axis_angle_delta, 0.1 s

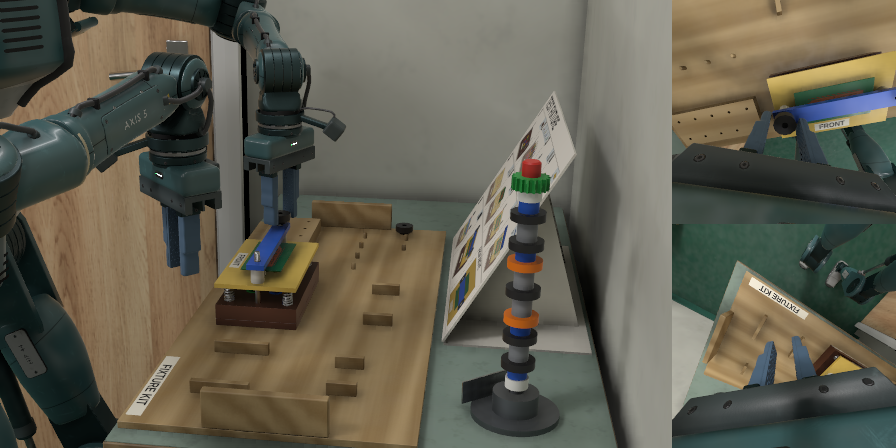R 347 -157 157, 0 1 -100, -70 71 1, 23. L 401 160 118, 0 0 -100, -43 -90 0, 36. Base. Camera 669 -1205 557, -13 94 -31, 99 14 1

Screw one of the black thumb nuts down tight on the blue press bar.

right position: 0.0 0.0 0.0
left position: 0.0 0.0 -0.1; rotation: 0.00 0.00 1.00 27.0
base: 0.0 0.0 0.0
